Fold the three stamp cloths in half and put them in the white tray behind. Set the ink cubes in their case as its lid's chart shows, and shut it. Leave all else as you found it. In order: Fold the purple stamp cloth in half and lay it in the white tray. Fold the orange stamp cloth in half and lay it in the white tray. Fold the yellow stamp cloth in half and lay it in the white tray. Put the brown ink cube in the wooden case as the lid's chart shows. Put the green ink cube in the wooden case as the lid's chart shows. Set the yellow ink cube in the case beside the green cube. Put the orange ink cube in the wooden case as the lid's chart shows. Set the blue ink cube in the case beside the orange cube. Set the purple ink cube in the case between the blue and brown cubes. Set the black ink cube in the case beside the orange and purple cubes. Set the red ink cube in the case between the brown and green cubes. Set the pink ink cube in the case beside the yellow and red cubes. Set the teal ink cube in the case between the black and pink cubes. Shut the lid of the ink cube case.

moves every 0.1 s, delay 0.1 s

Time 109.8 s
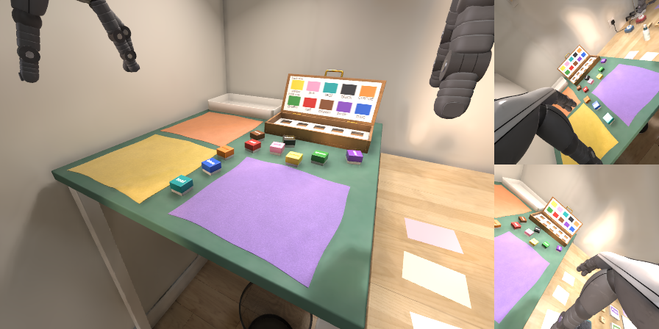C530 R540509292500600500560500580096t515488623i521606624m504606625e573491226 L449509326500600500440500420096t515512623i521394624m504394625e388513288 E537530

hold
E502510
E506535
E511569
E516597
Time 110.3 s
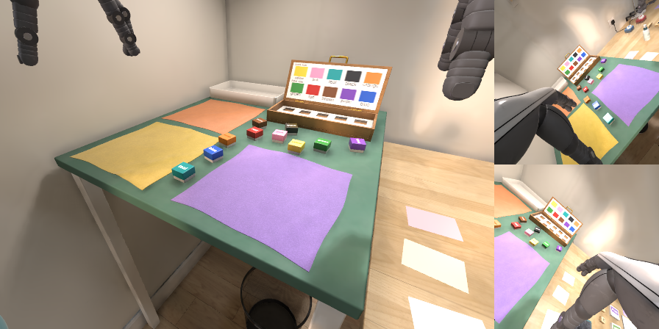C534 R541507292500600500561500579096t515488623i521606624m504606625e573489225 L451507327500600500439500421096t515512623i521394624m504394625e389511290 E538534

E518609
E517602
E513577
hold
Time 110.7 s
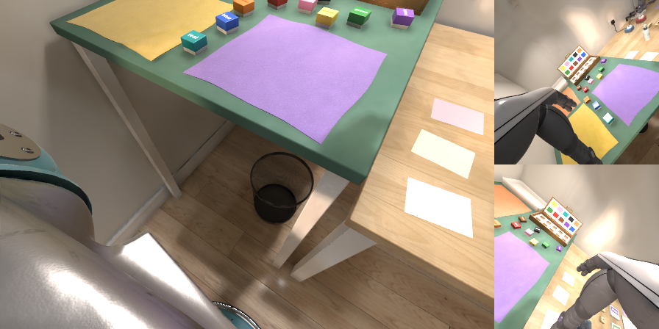C560 R546497294500600500567500574096t515488623i521606624m504606625e572479225 L459497336500600500433500426096t515512623i521394624m504394625e395501304 E542560

hold
hold
hold
hold
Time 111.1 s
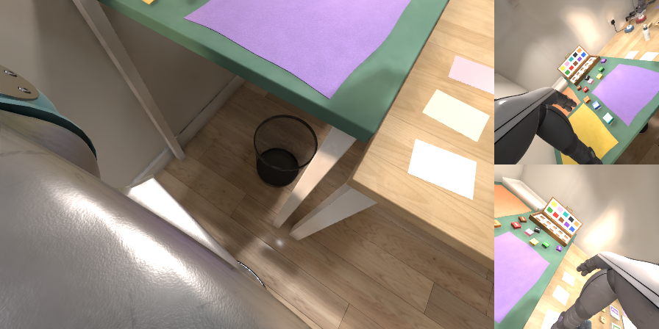C566 R547495295500600500569500573096t515488623i521606624m504606625e572477225 L461495338500600500431500427096t515512623i521394624m504394625e396499307 E543566

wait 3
R500501500 L500501500
Re501498499 Le498499501
Re502496499 Le497498501
R500500500e502494498 L500500500e496496501
Re502494498 Le496497501
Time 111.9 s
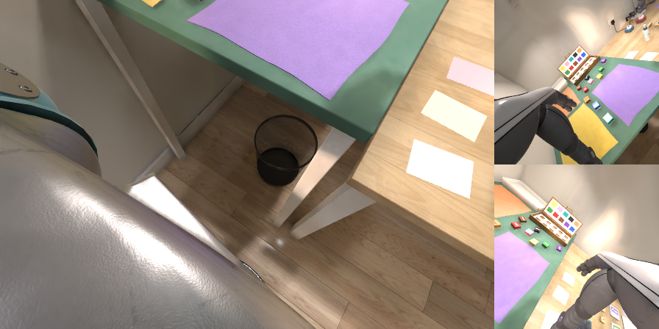C566 R548497296500600500569500573096t515488623i521606624m504606625e574478226 L462498339500600500432500427096t515512623i521394624m504394625e396501309 E543566

Re502493497 Le496497502
Re502491497 Le495496502
R500501500e503490496 Le494495502
Re503489496 L500501500e494495502
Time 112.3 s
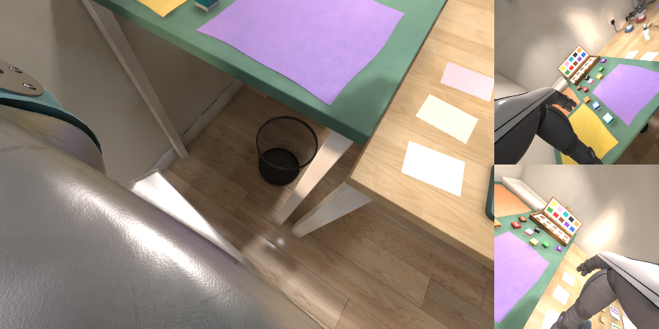C566 R550502298500600500569500573096t515488623i521606624m504606625e576480227 L464503341500600500431500427096t515512623i521394624m504394625e396504311 E543566

Re502489496 Le495496503
Re502488496 Le495496503
Re502487496 Le496496503
Re501487496 Le496497504
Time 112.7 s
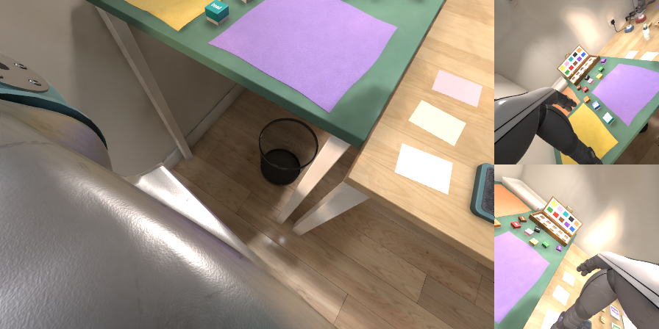C566 R554512302500600500569500573096t515488623i521606624m504606625e581485229 L467513345500600500432500427096t515512623i521394624m504394625e397512316 E543566

Re501487496 Le498499505
Re501487496 Le499500505
Re501487496 Le501502506
Re500487496 Le503505507
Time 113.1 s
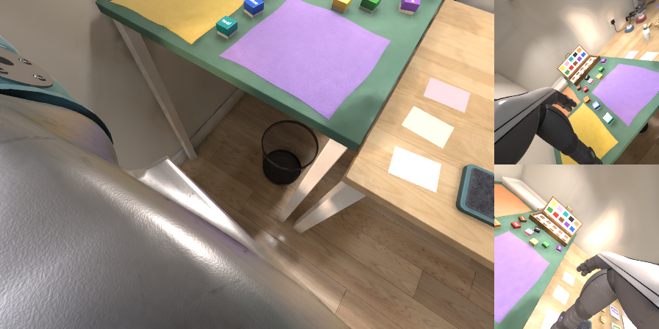C566 R557522306500600500569500573096t515488623i521606624m504606625e585489231 L471523349500600500432500427096t515512623i521394624m504394625e400521322 E543566

Re500488497 Le505507508
Re500488497 Le508509508
Re499487497 Le509509507
Re499488497 Le508507504
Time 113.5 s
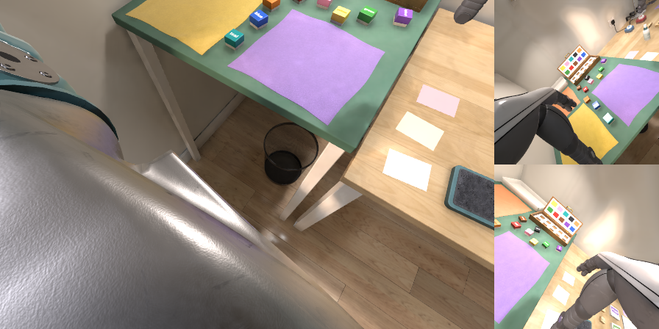C566 R561532310500600500569500573096t515488623i521606624m504606625e588493233 L474532353500600500431500427096t515512623i521394624m504394625e405533328 E543566

R500500500e499489498 Le506505501
Re499489498 Le505504499
R500499499e499488498 L499499500e505503498
Re499488498 Le504501496
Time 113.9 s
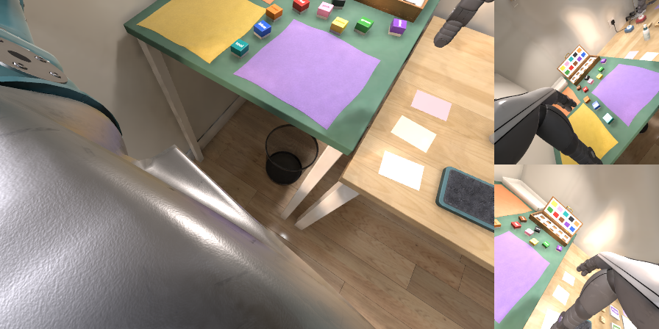C566 R563540312500600500569500573096t515488623i521606624m504606625e590496235 L477540355500600500432500427096t515512623i521394624m504394625e411544332 E543566

Re499490498 Le502500496
Re499493499 Le501500497
Re499495499 Le501499497
R500498500 L500499500
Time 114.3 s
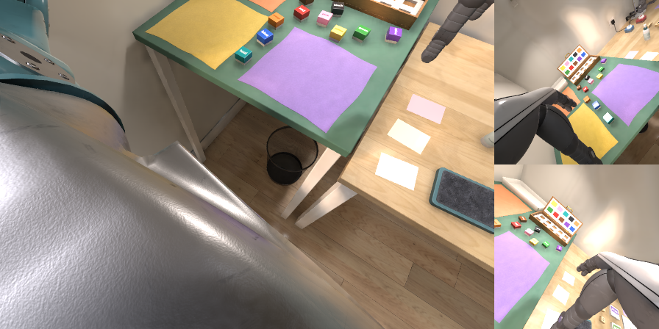C566 R565546314500600500569500573096t515488623i521606624m504606625e592498236 L479546357500600500431500427096t515512623i521394624m504394625e414551333 E543566

L500498499
Re500499500 Le500499499
R500499501
hold
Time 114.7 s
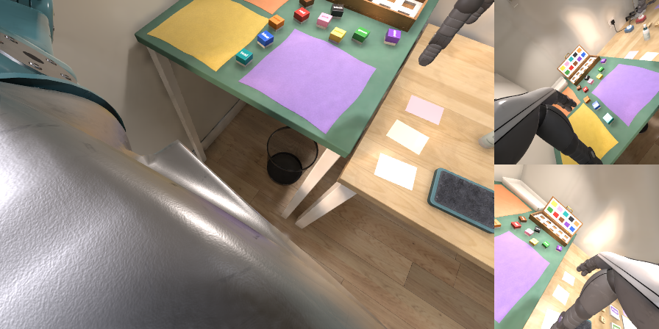C566 R566547315500600500569500573096t515488623i521606624m504606625e592499237 L479548358500600500431500427096t515512623i521394624m504394625e415553332 E543566

hold
hold
E500499
E494485
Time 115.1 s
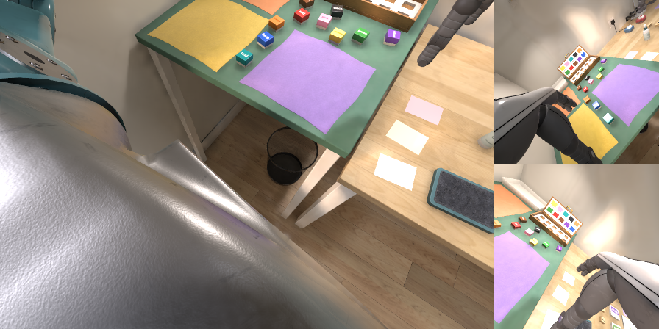C566 R566548315500600500569500573096t515488623i521606624m504606625e592499237 L479548358500600500431500427096t515512623i521394624m504394625e415553332 E543566

E483458
E471427
E463407
L500500500 E463407
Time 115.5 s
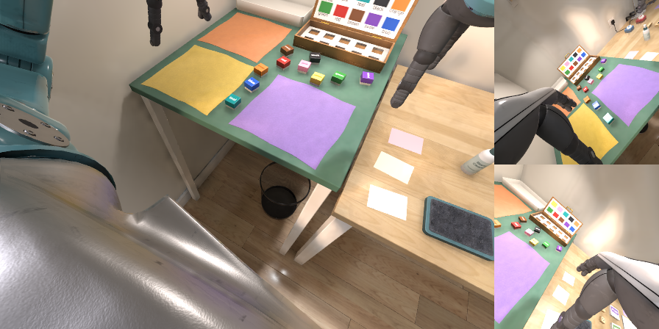C554 R559552317500600500563500578096t515488623i521606624m504606625e591503241 L469552352500600500438500422096t515512623i521394624m504394625e407557322 E538554

E472430
hold
hold
hold
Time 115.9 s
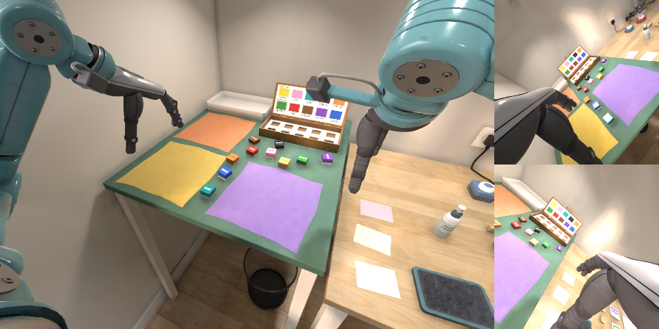C538 R548558320500600500553500585096t515488623i521606624m504606625e589510248 L455559345500600500447500415096t515512623i521394624m504394625e397564307 E532538

hold
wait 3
L500501501
L504506507499499499500e503506502
L511516517498497497500e512515506
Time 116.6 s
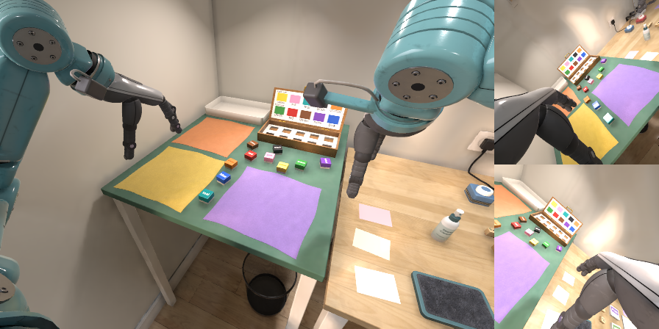C537 R548558320500600500553500585096t515488623i521606624m504606625e589510249 L455559345500600500448500415096t515512623i521394624m504394625e396564306 E532537

L519528527498495496500e521525508
L529540533498494496500e530532510
L540548534498494497500e538536510
L550552531499496499500e545535510
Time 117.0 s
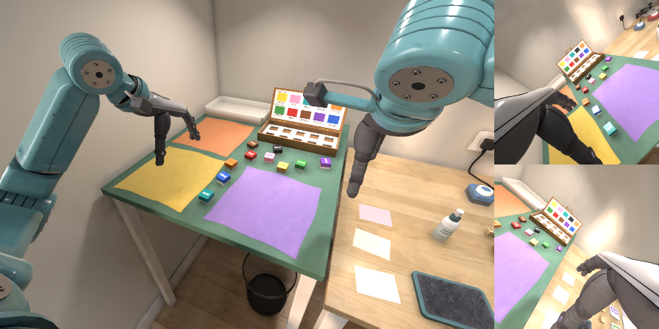C537 R548558320500600500553500585096t515488623i521606624m504606625e589510248 L465572356506600496454499411096t515512623i521394624m504394625e405573310 E532537

L556551525501498501500e548532508
L557546516502500503500e547527505
L552536509504501504500e541520503
L540524504504502504500e531513501
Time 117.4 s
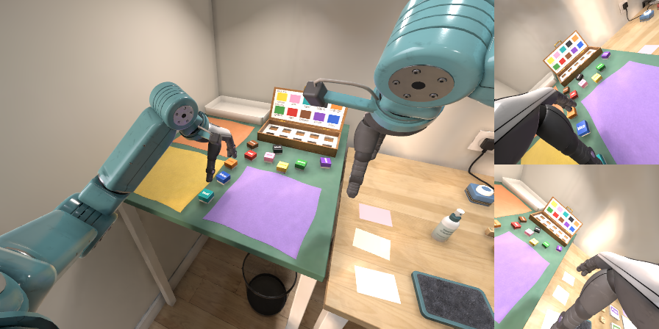C537 R548558319500600500553500585096t515488623i521606624m504606625e589510248 L485591365504600496456498410096t515512623i521394624m504394625e424586313 E532537

L524513501503502502500
L510505500502501501500
hold
hold
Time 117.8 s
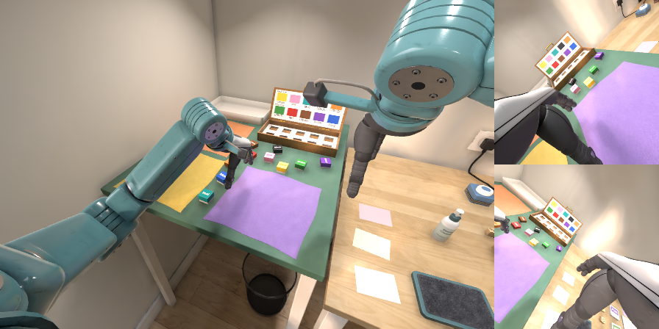C537 R548558320500600500553500585096t515488623i521606624m504606625e589510248 L496598366500600500454500411096t515512623i521394624m504394625e433590314 E532537

hold
R500501501
R498504505500499500500
R496511514501497500500e498516510
R493519523501494501500e496528517
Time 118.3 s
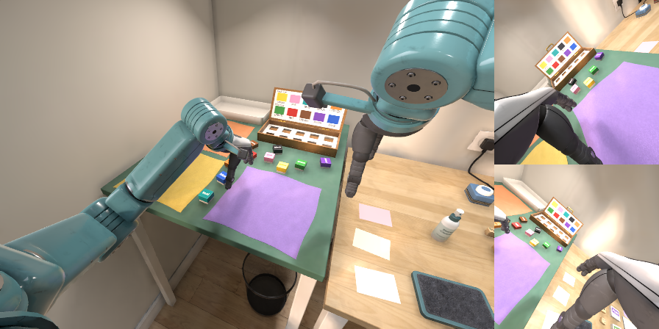C537 R547559321500600500552500586096t515488623i521606624m504606625e589510249 L496598366500600500454500411096t515512623i521394624m504394625e433590314 E532537

R491528529501493501500e493537520 Le499500500
R489535532502493500500e490544521
R488542532502494500500e487550520
R489546530501494500500e484552517
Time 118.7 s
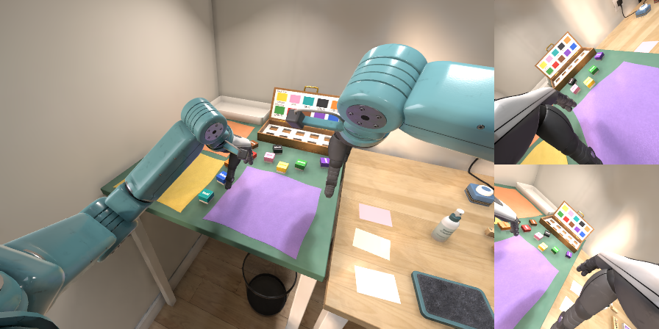C537 R543572334499600501543499590096t515488623i521606624m504606625e586525257 L496598366500600500454500411096t515512623i521394624m504394625e433589314 E532537

R490548524500495500500e483551513
R491546518500496499500e483546508
R493540512500497499500e485538505
R495529507500498499500e489527502
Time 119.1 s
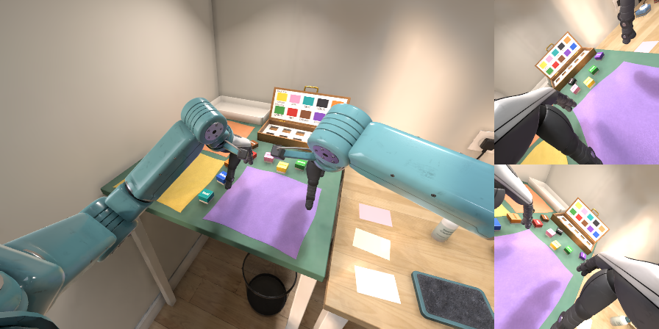C537 R540589342499600501538500593096t515488623i521606624m504606625e578546263 L496598366500600500454500411096t515512623i521394624m504394625e433589313 E532537

R497517503e494515501
R499506501500500500500e497505501
hold
hold
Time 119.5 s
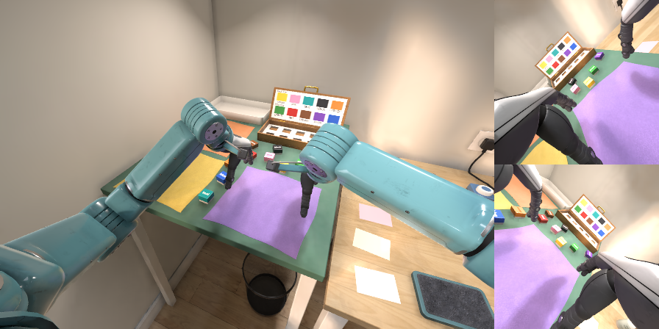C537 R538598344500600500536500593096t515488623i521606624m504606625e575553263 L496598366500600500454500411096t515512623i521394624m504394625e433589314 E532537

R500500500 Lm500501500
R500503500t500506501i500494501m500494500 L500503500t500494501i500506501m500506500
R500506500t500511501i500489501m500488500e500497501 L500506500t500489501i500511501m500512500
R500508500500501500500t500511501i500488501m500488500e499497501 L499508500t500488501i500512501m500512500
R500508500t500512500i500488500m500488500e499498501 L499509500500501500500t500487500i500512500m500512500
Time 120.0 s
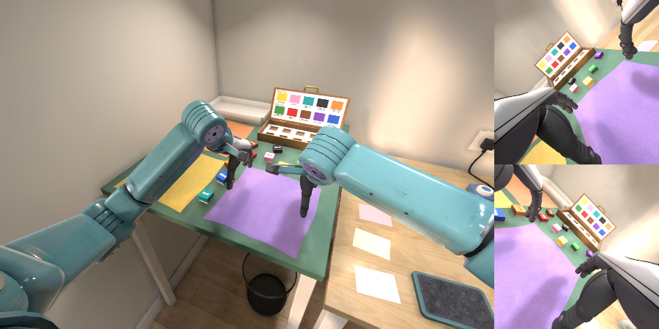C537 R538599344500600500536500593086t515496624i521596626m504598625e575553263 L496599366500600500454500411086t515504624i521404626m504403625e432590313 E532537

R499510500500501500500t500512500i500489500m500488500 L499510500t500488500i500511500m500512500
R499511500t500504500i500499500m500499500 L499511500t500496500i500502500m500502500
R499512500500501500500t500515500i500492500m500495500 L499511500t500485500i500509500m500506500
R499511500500502500500t500504500i500496500m500496500 L499511500500501500500t500497500i500503500m500504500
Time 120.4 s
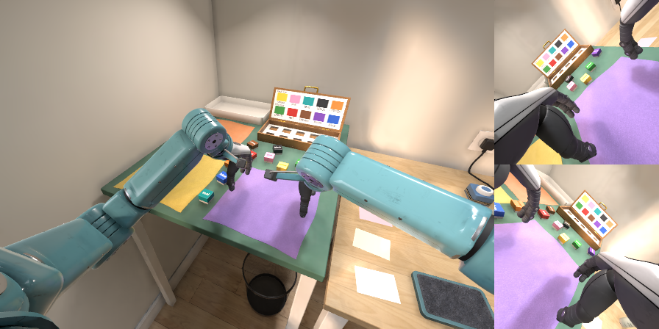C537 R538604344500600500538500593066t515507624i521587626m504588625e575554263 L496604366500600500453500412065t515492624i521413626m504413625e431592311 E532537

R499510500t500509500i500494500 L499511500t500490499i500507499m500505499
R499511500t500497500i500501500 L499511500t500503500i500499500m500501500
R500511500500501500500i500501500 L500511500500501500500
R500509500 L500509500t500505500
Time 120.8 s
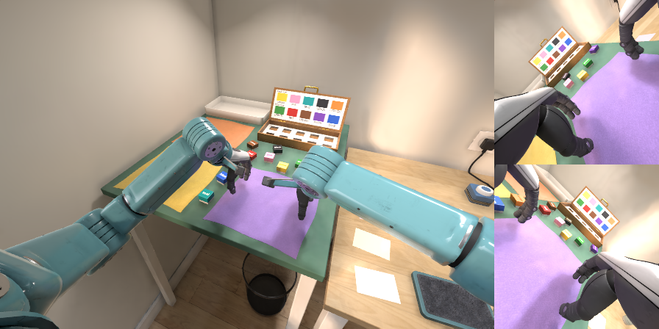C537 R538609344500600500539500592054t515514625i521582626m504583625e574556263 L495608366500600500452500412053t515486624i521419625m504417625e430593309 E532537

R499508500500501500500 L500508500
R499507500 L499507500
hold
R500501500 L500501500
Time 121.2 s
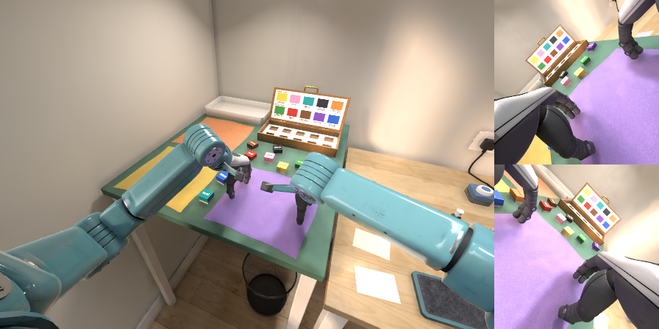C537 R537612344500600500541500591057t515511625i521583626m504583625e573558263 L495612366500600500452500412057t515489624i521417626m504417625e429594308 E532537

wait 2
R500501500 L500501500
R500502500 L500502500
R500503501 L500503500
R500504501 L500504500
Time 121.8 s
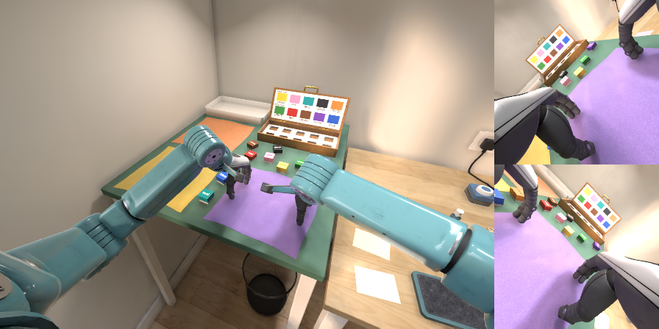C537 R537612344500600500541500591057t515511625i521583626m504583625e573559263 L495612366500600500452500412057t515489624i521417626m504417625e429595308 E532537

R500503500 L500504500
R500503500 L500503500
hold
hold
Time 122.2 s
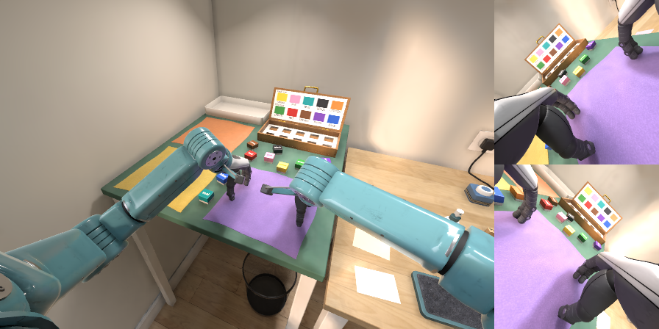C537 R537613345500600500540500591057t515511625i521583626m504583625e572560263 L495613366500600500452500412057t515489624i521417626m504417625e429595307 E532537

R500502500 L500502500
R500503499 L500503500
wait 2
Rm500499500 L500503500
Li500500499
Rt500502500i500498500m500497500 Lt500497500i500502499m500503500
R500504500501500499500t500506500i500496500m500498500 Lt500490500i500505500
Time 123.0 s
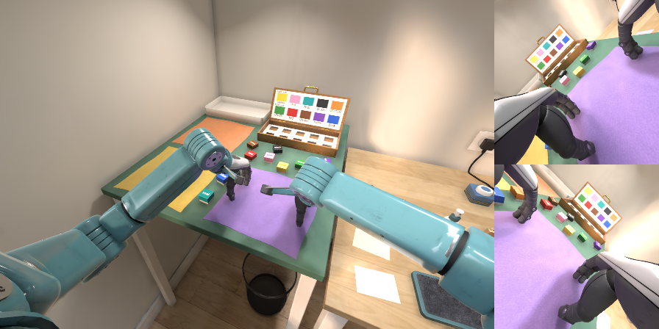C537 R537613345500600500540500591057t515511625i521583626m504584625e572560263 L495614366500600501452501412057t515489624i521418625m504417625e429595307 E532537

Rt501518498i500489499m500494499 Lt501480497i500511499m500506499
R501504500501501499500t502531494i499482497m500490498 Lt502469493i500518497m500511498
Rt503535491i499480496m500488498 L500503501t503469491i499519496m500514497
Rt503528491i500484496m500488498 Lt502480494i499514497m500513498
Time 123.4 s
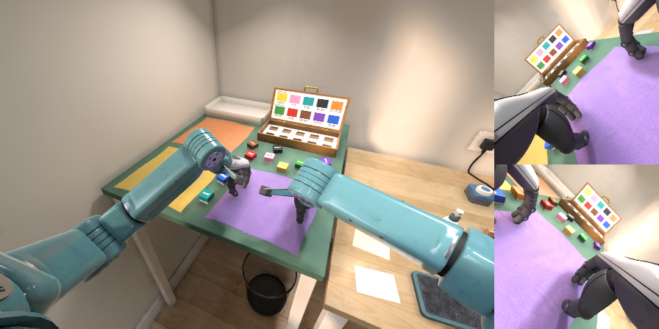C537 R537614344501600501541499591027t515530622i520568624m504575624e572560263 L495614366500600500452500412022t516466620i521433623m504423624e429595307 E532537

Rt499480504i501511502m500502502 Lt498521506i500488503m500500502
Rt498473507 Lt497528508i501482504m500494503
Rt498475506i500515503m500507503 Li501482503m500492503
R500502500t499487502i500507501m500505502 Li501486502m500493503
